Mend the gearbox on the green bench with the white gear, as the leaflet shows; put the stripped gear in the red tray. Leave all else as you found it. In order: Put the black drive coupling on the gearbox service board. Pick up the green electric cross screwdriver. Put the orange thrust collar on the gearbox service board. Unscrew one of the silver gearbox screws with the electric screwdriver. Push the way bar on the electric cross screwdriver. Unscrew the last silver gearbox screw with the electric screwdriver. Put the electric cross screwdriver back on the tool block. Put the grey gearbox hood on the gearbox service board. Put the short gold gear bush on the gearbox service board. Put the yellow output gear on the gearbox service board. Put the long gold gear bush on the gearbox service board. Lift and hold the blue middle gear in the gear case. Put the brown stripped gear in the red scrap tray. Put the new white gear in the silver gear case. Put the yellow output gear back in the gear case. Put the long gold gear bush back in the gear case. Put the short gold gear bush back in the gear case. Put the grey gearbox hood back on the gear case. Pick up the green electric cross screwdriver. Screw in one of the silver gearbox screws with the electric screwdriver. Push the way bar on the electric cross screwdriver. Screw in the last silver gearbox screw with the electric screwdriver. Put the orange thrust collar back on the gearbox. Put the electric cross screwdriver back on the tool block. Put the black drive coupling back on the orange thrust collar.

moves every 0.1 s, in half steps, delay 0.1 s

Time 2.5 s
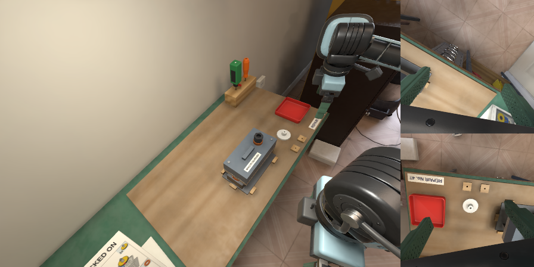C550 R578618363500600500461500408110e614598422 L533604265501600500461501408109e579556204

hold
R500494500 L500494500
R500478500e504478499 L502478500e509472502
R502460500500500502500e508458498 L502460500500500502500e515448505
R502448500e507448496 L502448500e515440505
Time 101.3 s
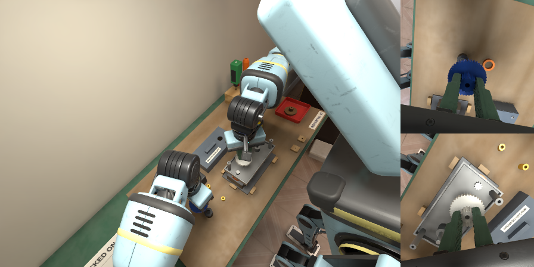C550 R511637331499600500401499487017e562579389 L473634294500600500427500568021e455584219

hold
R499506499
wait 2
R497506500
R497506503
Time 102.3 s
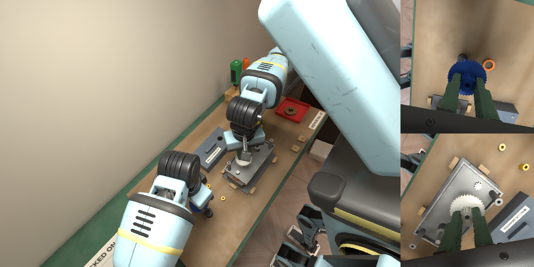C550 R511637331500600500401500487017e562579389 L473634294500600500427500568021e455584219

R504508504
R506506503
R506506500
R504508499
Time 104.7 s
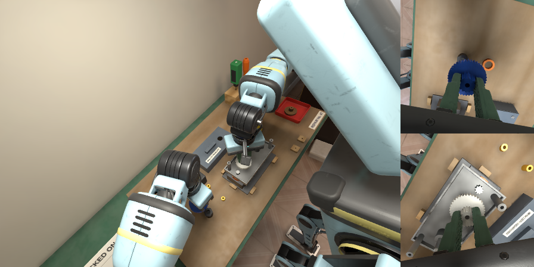C550 R511641330500600500401500488017e561581388 L473634294500600500427500568021e455584219

R500508500
R500506500
R500506500
R500506500
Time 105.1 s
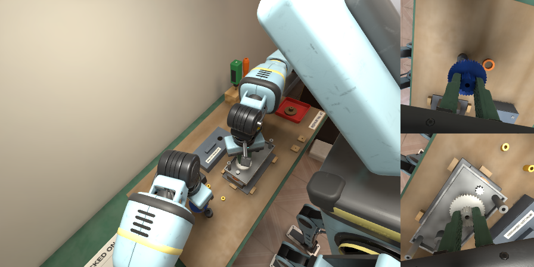C550 R511642330500600500401500488017e561582388 L473634294500600500427500568021e455584219

R500508500
R500508500
R500506500
R500506500
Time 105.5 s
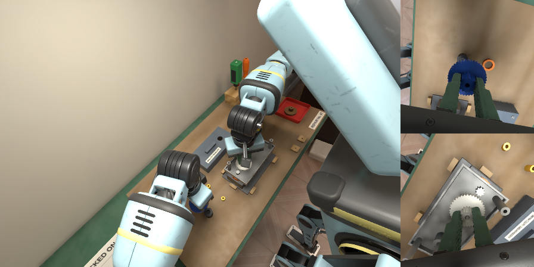C550 R511644330500600500401500488017e561583388 L473634294500600500427500568021e455584219

R500506500
R500508500
R500508500
R500506500
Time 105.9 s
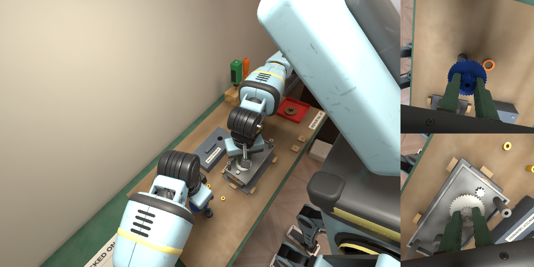C550 R511645330500600500401500488017e561584388 L473634294500600500427500568021e455584219

R500506500
R500506500
R500506500
R500508500
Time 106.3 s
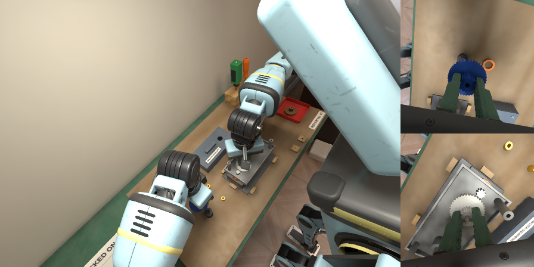C550 R511647330500600500401500488017e561585388 L473634294500600500427500568021e455584219

R500508500
R500506500
R500506500
R501506499
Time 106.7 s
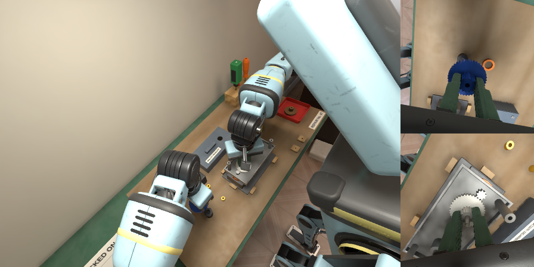C550 R511648330500600500401500488017e560585388 L473634294500600500427500568021e455584219

R501508499
R500508500
R500510500
hold
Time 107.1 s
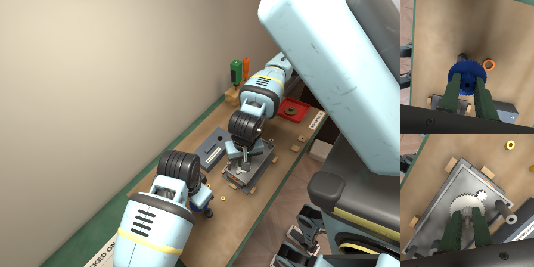C550 R511649330500600500401500488017e561586388 L473634294500600500427500568021e455584219

R500508500
hold
R501506501
hold
R500500500500500500500
hold
L500500500
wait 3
R500502500500506500500
R500504500500512500500
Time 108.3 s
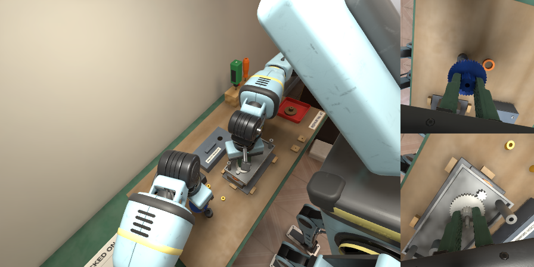C550 R511649330500600500401500488017e561586389 L473634294500600500427500568021e455584219

R500506500500512500500
R500506500500512500500
R500506500500510500500
hold
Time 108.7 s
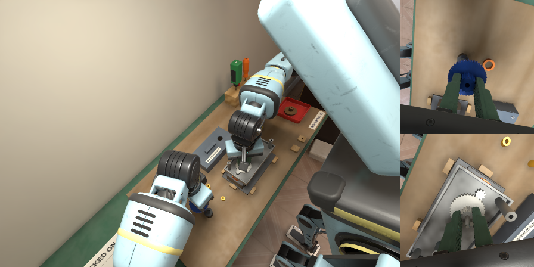C550 R511649330500600500400500496017e561586389 L473634294500600500427500568021e455584219

R500504500500496500500
R500504500500490500500
R500504500500484500500
R500506500500478500500
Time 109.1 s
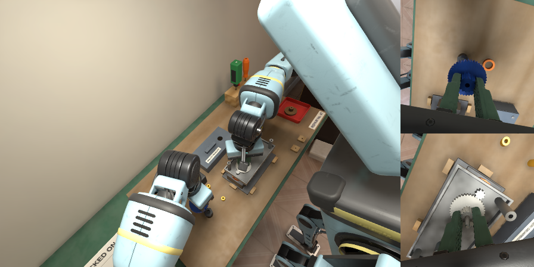C550 R511649330500600500400500495017e561586389 L473635294500600500427500568021e455584219

R500506500500480500500
R500504500500486500500
hold
hold
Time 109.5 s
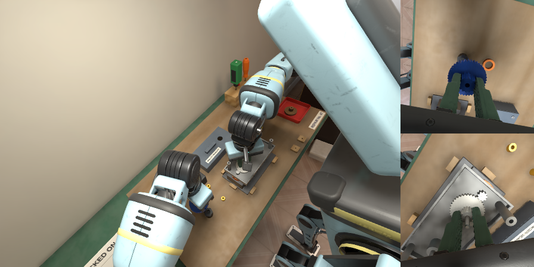C550 R511649330500600500402500482017e561586389 L473634294500600500427500568021e455584219

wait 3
R500504500500502500500
R500506500500508500500
R500504500500512500500
R500504500500514500500
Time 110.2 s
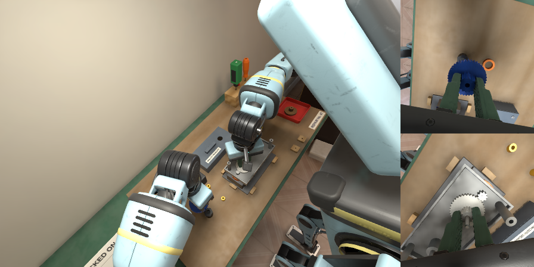C550 R511649330500600500402500482017e561586389 L473634294500600500427500568021e455584219

R500506500500512500500
hold
R500504500500500500500
R500504500500494500500
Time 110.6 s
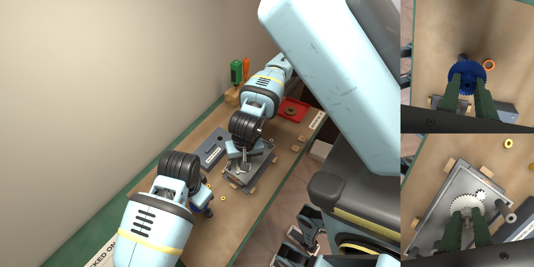C550 R511649330500600500400500491017e561586389 L473634294500600500427500568021e455584219

R500504500500488500500
R500504500500480500500
R500504500500478500500
R500504500500484500500
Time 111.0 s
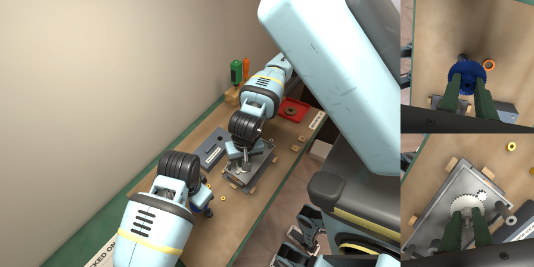C550 R511649330500600500402500482017e561586389 L473634294500600500427500568021e455584219

R500504500500490500500
hold
hold
hold
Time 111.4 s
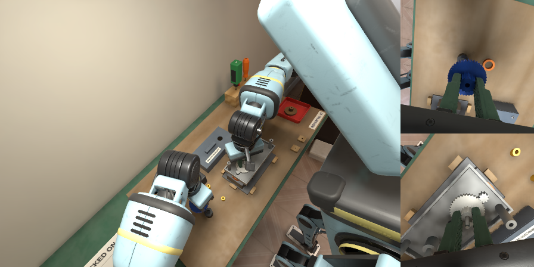C550 R511649330500600500403500474017e561586389 L473634294500600500427500568021e455584219

hold
hold
R500500500500500500518
hold
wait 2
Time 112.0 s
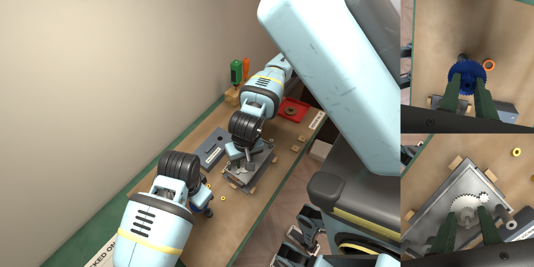C550 R511649330500600500403500474035e561586389 L473635294500600500427500568021e455584219

R500494500
R500484500
R499468501
R499450501
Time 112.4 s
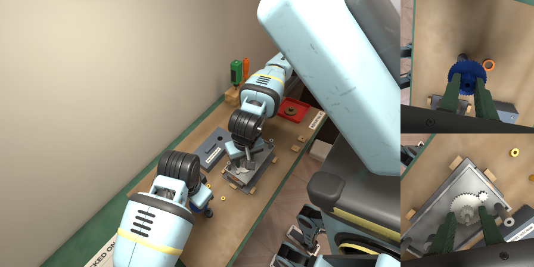C550 R511646330500600500403500474035e561585389 L473634294500600500427500568021e455584219

R503444506500500500509
R506454516
R512468535500502500500
R522482561499504499500
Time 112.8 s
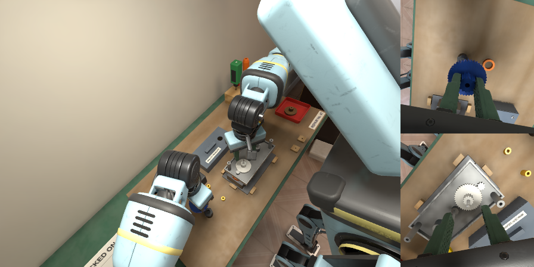C550 R512636333499600500403499474044e562580390 L473634294500600500427500568021e455584219

R530494581500506500500
R532504589500506500500
R532510592
R533512594501504499500e570504542
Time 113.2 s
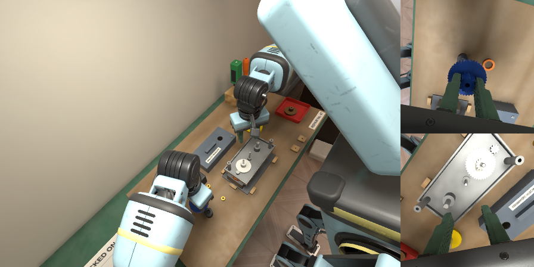C550 R518635350499600500402499478044e574580400 L473634294500600500427500568021e455584219

R535514592501506499500e570504536
R533516594500506500500e573510533
R532524592500506500500e572516529
R531534588500506500500e563518522
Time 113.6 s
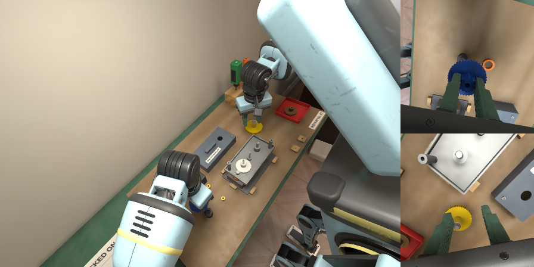C550 R526638371500600500402500482044e591582408 L473634294500600500427500568021e455584219

R527542578500506500500
R524554562501506499500
R516554542501504499500
R507540520
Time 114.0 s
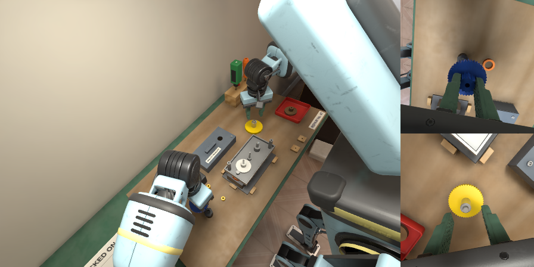C550 R531648386500600500401500486044e603587412 L473635294500600500427500568021e455584219

R503526506
hold
hold
hold
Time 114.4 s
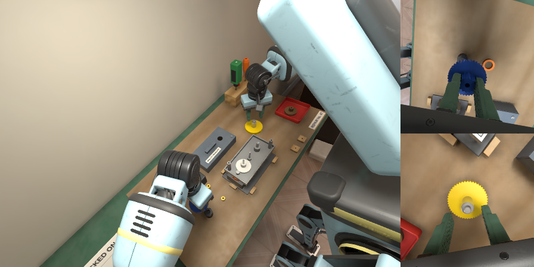C550 R532653388500600500401500487044e604590413 L473635294500600500426500568021e455584219

hold
R505498506
R515494516
R525490528
R532486536
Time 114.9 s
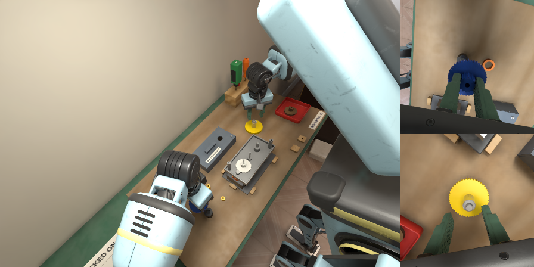C550 R533653390500600500401500487044e606590413 L473635294500600500427500568021e455584219

R529488533
R519494521
R508498509
R503498503
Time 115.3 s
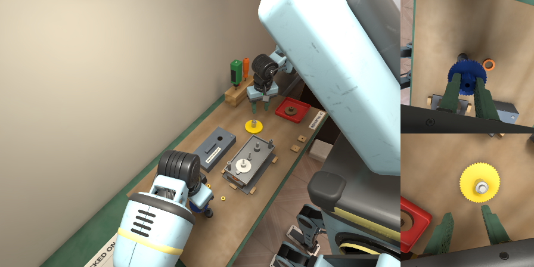C550 R539650396500600500401500487044e614589414 L473634294500600500427500568021e455584219

hold
hold
L512500511
L524500524
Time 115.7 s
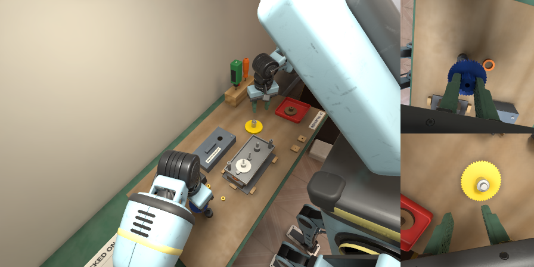C550 R540650396500600500401500487044e614589414 L473635294500600500427500568021e455584219

L545498543
L565498560
L577500571
L580500573e503486611
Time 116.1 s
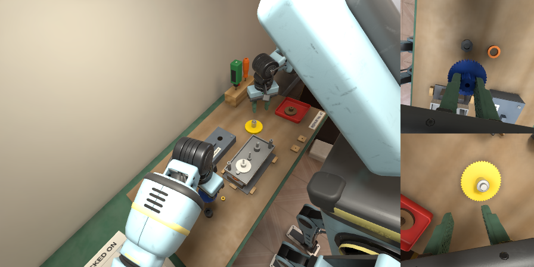C550 R540650396500600500401500487044e614589414 L482634303500600500426500568021e453583231

L580498573
L581498575
L581498575
L580498573
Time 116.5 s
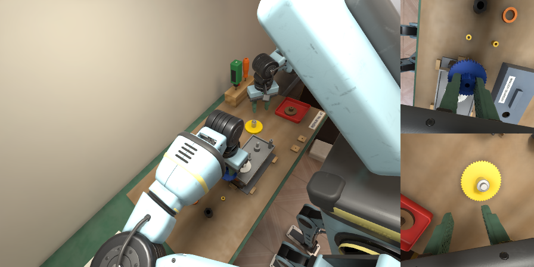C550 R540650396500600500401500487044e614589414 L500634319500600499426500568021e455581256

L573502569e538490593
L566508561
L546514542
L523518522
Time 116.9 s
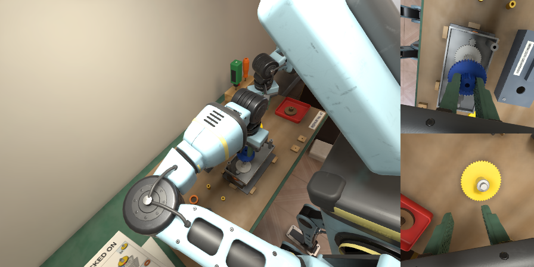C550 R540650396500600500401500487044e614589414 L516635334500600499426500568021e464580277

L507512507
hold
hold
L500500500
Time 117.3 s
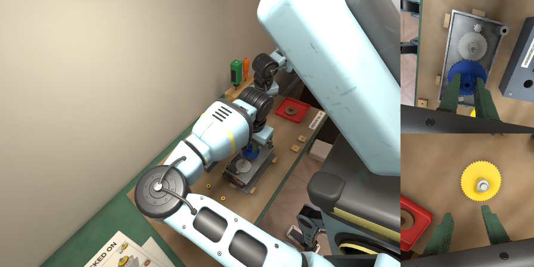C550 R540650396500600500401500487044e614589414 L519637337500600500427500568021e466581281

hold
L499504501
L499508501
L500512500
L500512500
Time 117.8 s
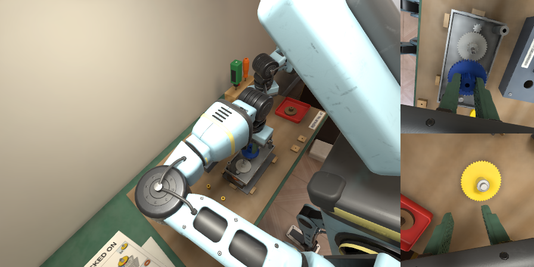C550 R540650396500600500401500487044e614589414 L519638337500600500426500568021e466582281

L500510500
L500510500
L500510500
L500512500
